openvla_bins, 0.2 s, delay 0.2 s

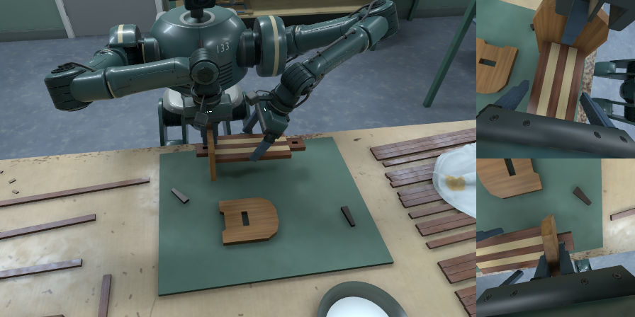R -72 -49 900, -1 70 71, -99 10 -11, 14. L 34 -43 929, -49 66 57, -15 -71 69, 100. Base. Camera 735, 0 -70 -72

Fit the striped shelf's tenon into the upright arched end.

128 128 128 128 128 128 0 136 116 108 117 128 124 231 128 128 128
